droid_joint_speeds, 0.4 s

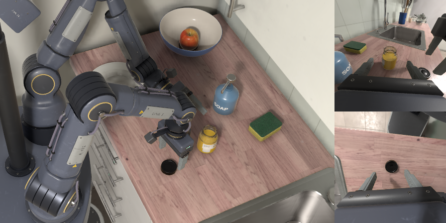R joints -51 32 -36 105 -1 55 -7, 415 -86 78, -1 0 -100, -43 90 0, 80. L joints 3 35 4 122 118 41 8, 506 31 81, 58 -75 -32, -79 -61 0, 95. Torso joints 523. Camera 98 -969 1445, 19 60 -78, 98 -20 9

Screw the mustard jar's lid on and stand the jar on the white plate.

[0.05, 0.01, 0.06, 0.03, -0.03, -0.07, -0.18, 0.27, -0.02, 0.06, 0.00, -0.03, 0.05, 0.01, -0.05, 0.14, 0.000]
